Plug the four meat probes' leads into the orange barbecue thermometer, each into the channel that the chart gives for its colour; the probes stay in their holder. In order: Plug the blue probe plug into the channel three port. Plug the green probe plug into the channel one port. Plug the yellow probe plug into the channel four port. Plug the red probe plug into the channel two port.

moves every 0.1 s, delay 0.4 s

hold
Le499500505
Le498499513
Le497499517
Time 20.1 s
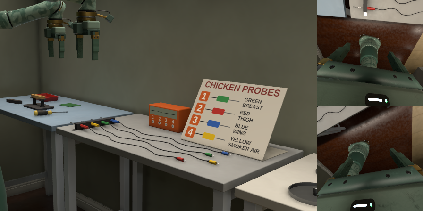C511 R439526601499600499559500419110e410466535 L389529690500600500560500420110e319489674

hold
R499499500
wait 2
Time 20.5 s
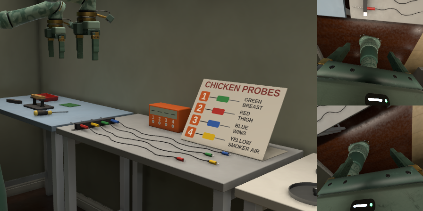C511 R439526600499600499559500419110e410466535 L389529690500600501560500420110e319489677

hold
hold
B501499501
B505498504
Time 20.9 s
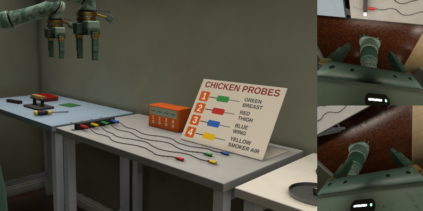C511 R439526601499600499559500419110e410466535 L389529690500600500560500420110e319489680

B509496507
B512494509
B515493512
L500500500 B519491515
B522489517
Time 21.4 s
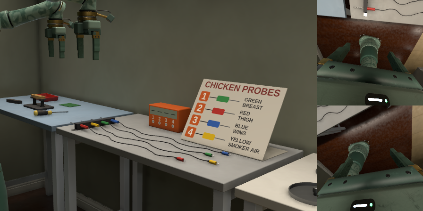C511 R440526602500600499560500420110e412466536 L389529691500600500560500420110e319489680

B524488519
B526488520
B528487521
B529486523
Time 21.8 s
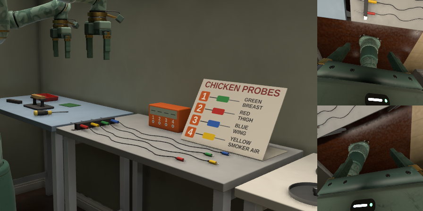C511 R448526608499600499563500422110e422466541 L394529695500600500563500423110e324489681

B530486524
B530486523
B530486522
B530486523
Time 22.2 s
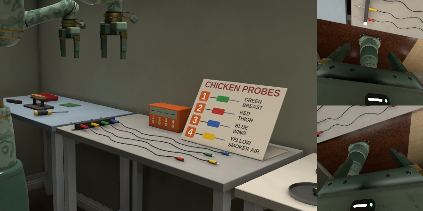C511 R462526619499600499568500426110e438466549 L402529702500600500568500427110e332489684

B527487522
B525488520
B524489518
B520491515
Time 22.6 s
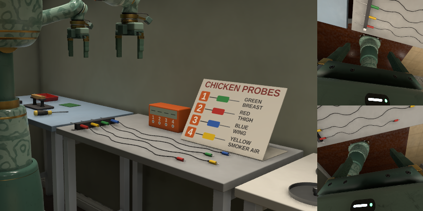C511 R475526632499600499573500431110e457466561 L410529711500600500573500432110e342489688

B517492513
B514493511
B511495509
B507497506
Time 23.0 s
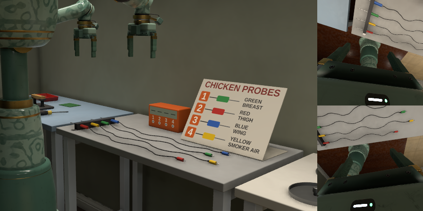C511 R486526644499600499577500436110e472466572 L416529719500600500577500436110e349489691

hold
hold
hold
Le497499507
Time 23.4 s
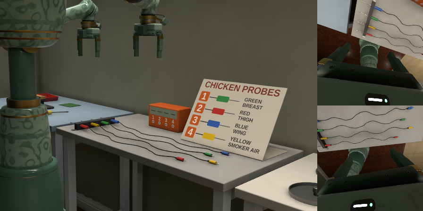C511 R491526650499600499579500438110e480466579 L419529723500600500579500439110e353489694

Le492496520
Le488493531
Le488489536
Le489485537
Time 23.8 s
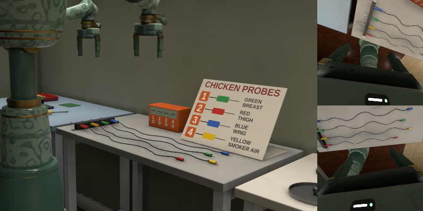C511 R491526651500600499579500438110e481466580 L418529723500600500579500439110e354489694

Le491482536
L499500500e494480534
Le496478533
R500500500500500500460 L499500500e498477530
